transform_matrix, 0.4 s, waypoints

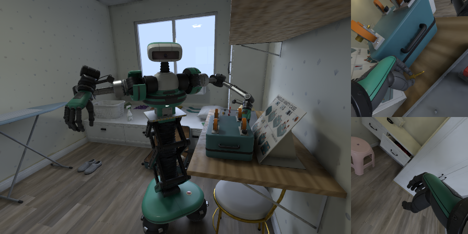R 423 -490 1116, 1 1 -100, 82 -57 0, 42, tips 15 18 125, 21 75 125, 4 76 125, -12 76 122, -28 78 109. L 317 433 883, 1 0 -100, -50 87 -1, 1, tips 15 -36 124, 16 -59 126, 6 -44 65, -10 -41 58, -21 -40 52. Base. Camera 1138 -412 1336, -88 38 -30, 41 91 -4
right matrix: 0.570 0.821 0.007 0.423 0.821 -0.570 0.008 -0.490 0.010 0.002 -1.000 1.116; gripper: 0.042; thumb: 0.015 0.018 0.125; index: 0.021 0.075 0.125; middle: 0.004 0.076 0.125; ring: -0.012 0.076 0.122; little: -0.028 0.078 0.109
left matrix: -0.868 -0.497 0.010 0.317 -0.497 0.868 -0.003 0.433 -0.007 -0.008 -1.000 0.883; gripper: 0.001; thumb: 0.015 -0.036 0.124; index: 0.016 -0.059 0.126; middle: 0.006 -0.044 0.065; ring: -0.010 -0.041 0.058; little: -0.021 -0.040 0.052
base: 0.000 0.000 0.000

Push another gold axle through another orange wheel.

right matrix: 0.570 0.822 0.008 0.423 0.821 -0.570 0.008 -0.490 0.011 0.002 -1.000 1.116; thumb: 0.015 0.019 0.124
left matrix: -0.868 -0.497 0.008 0.310 -0.497 0.868 -0.001 0.439 -0.006 -0.005 -1.000 0.915; gripper: 0.000; thumb: 0.017 -0.051 0.119; index: 0.019 -0.043 0.121; middle: 0.006 -0.045 0.063; ring: -0.010 -0.042 0.057
